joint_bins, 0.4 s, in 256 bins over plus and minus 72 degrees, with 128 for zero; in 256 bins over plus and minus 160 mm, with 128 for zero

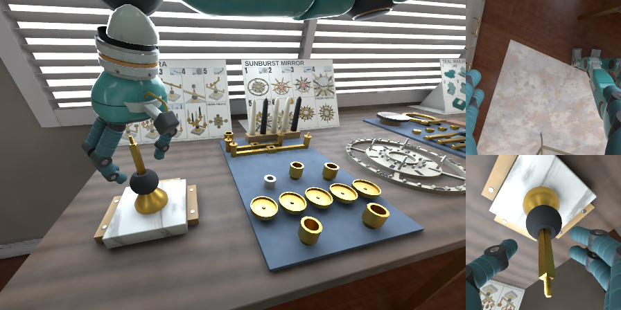R joints 84 48 -73 111 66 -76 -27, 476 -58 124, 28 13 -95, -35 94 3, 56, tips 0 -37 145, 12 37 147, -12 36 147. L joints 88 137 -54 120 -55 102 -77, 221 468 396, 0 0 -100, 0 -100 0, 126, tips 0 75 145, 12 -74 147, -12 -74 147. Torso joints 465. Base. Head -34 30. Camera 182 -51 278, 72 -48 -50, -56 -83 0

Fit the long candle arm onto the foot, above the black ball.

139 128 134 128 141 112 155 116 128 128 128 128 128 128 128 128 128 128 128 128 128 128 128 128 255 128 128 128 128 128 128 128 128 128 128 128 128 128 128 128
